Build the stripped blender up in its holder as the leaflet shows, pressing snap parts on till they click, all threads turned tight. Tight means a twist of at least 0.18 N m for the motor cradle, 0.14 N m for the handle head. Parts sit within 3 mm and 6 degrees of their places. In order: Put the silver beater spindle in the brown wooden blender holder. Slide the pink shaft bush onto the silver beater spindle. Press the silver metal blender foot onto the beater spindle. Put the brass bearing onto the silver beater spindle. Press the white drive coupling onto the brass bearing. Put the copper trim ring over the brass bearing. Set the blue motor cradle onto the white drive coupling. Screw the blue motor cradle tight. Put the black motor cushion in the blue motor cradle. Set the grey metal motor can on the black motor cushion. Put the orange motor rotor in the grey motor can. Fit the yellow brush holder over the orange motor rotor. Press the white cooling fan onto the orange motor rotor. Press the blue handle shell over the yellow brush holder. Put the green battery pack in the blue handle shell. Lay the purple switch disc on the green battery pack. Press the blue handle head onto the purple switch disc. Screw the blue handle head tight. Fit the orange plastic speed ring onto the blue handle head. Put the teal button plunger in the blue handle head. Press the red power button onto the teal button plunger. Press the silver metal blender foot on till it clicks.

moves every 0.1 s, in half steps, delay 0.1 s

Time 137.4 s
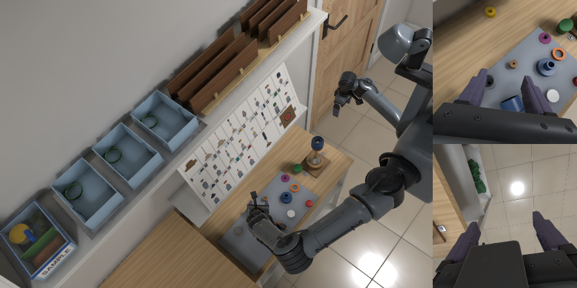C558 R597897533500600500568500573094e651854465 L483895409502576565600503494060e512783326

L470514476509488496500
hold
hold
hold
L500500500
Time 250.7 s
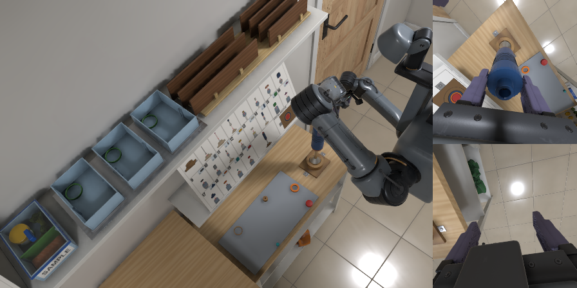C558 R597897533500600500568500573094e652854465 L557841471500600500494500400056e534722417

hold
L502510495498506501500
L503506497
L500494500500502500500
L501490502500500500500
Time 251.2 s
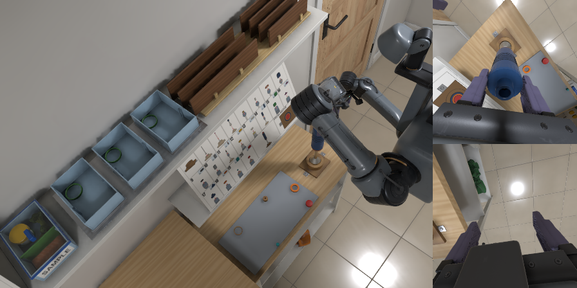C558 R597897533500600500568500573094e652854465 L557841471500600501491501400056e534722417

L500490504
L499494503
hold
hold
hold
L500502500
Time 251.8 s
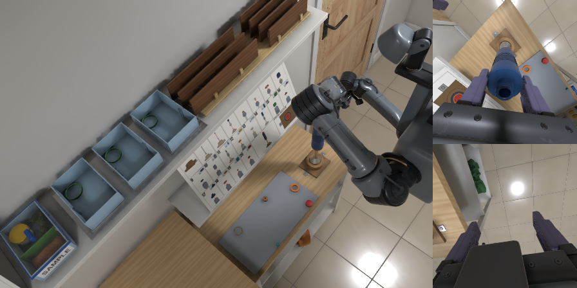C558 R597897533500600500568500573094e652854465 L557840471500600500491500400056e534721417

L501512497
L502516495
L503522492
L503524492
hold
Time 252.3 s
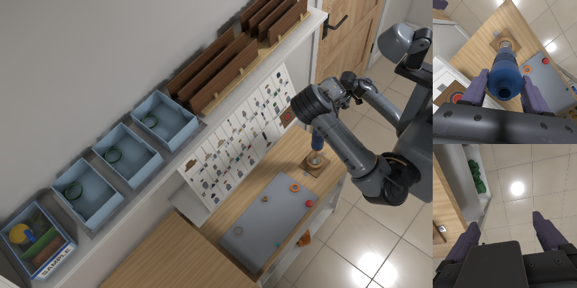C558 R597897533500600500568500573094e652853465 L557841471499600501492501400056e534722417

L503520492
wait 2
L503512497
L501506497499502498516
L502506499
hold
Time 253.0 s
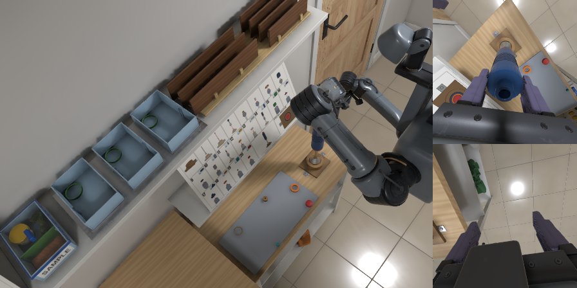C558 R597897533500600500568500573094e652854465 L557841471500600501492501400056e534722417

hold
L499502498
hold
hold
L491500499
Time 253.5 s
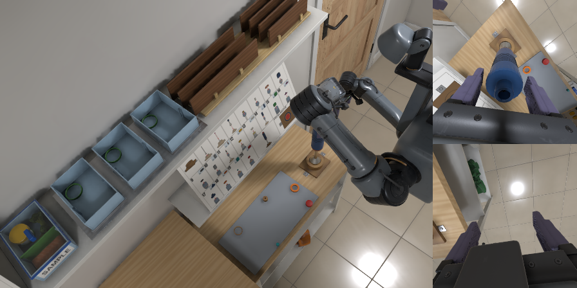C558 R597897533500600500568500573094e652854465 L557842471500600501492501400072e534723417

L478500500e484510494
L464498502e473516487
L454498500500500500495e473514481
L447500487500496500500e462520471
L445500471500490500500e454522457
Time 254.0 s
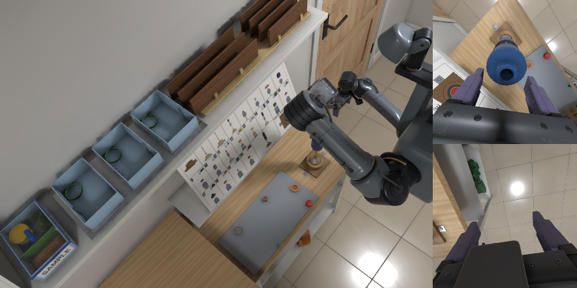C558 R597897533500600500568500573094e652853465 L547842470500600501493501400072e526726412

L442500444500480500500e442524433
L444504419498474501500e434532415
L447520414498470501500e433548413
L451540419500466500500e440562419
L459564433500466500500e452568438
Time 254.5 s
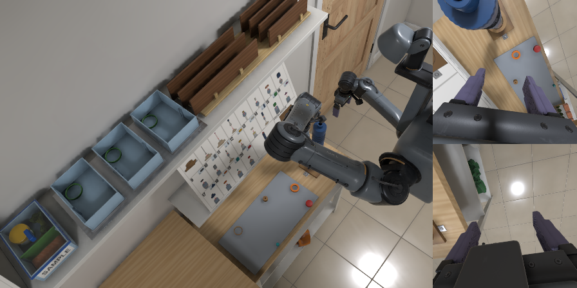C558 R597897533500600500568500573094e652853465 L532846450500600501518501402067e509737391

L467582447500468500500e460584456
L473594457498470501500e468584470
L476598463499470503500e474590474
L477598466501470502500e479594472
Re497500499 L479598465500470500500e486590467
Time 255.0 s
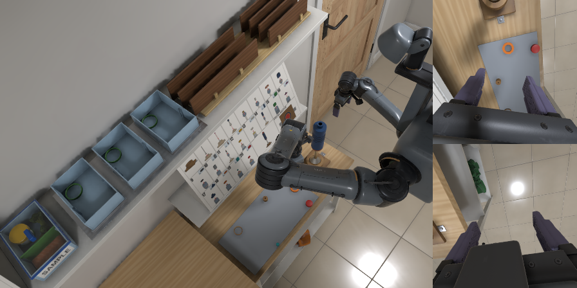C558 R597897533500600500568500573094e652853465 L525868439500600500543500410067e502756383

L479598465500470500500
L479596465500470500500e497572471
L477596466503470501500e502576469
L484594472501472502500
L516572506500480500500
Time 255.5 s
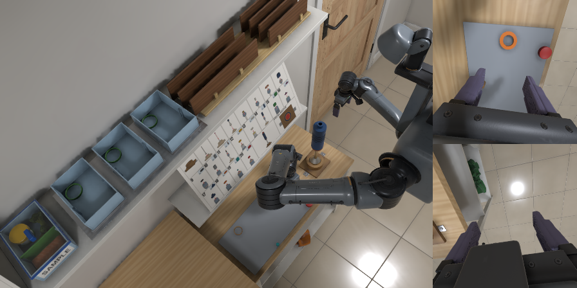C558 R597897533500600500568500573094e651854465 L519895429500600500567500426067e500779375

L545544544502488499500
L551520555503494501500
L539506542
L521498524500500500500
L506498508
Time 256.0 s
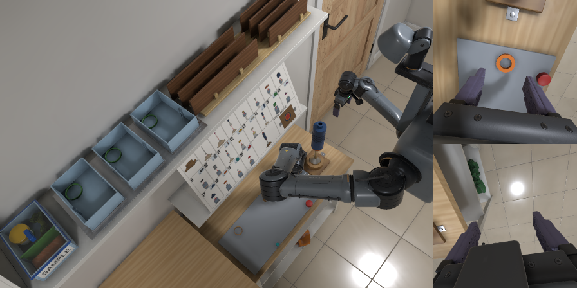C558 R597897533500600500568500573094e652853465 L529904439500600500573500432067e503789386

hold
hold
L502512499
L501526497
L501542497
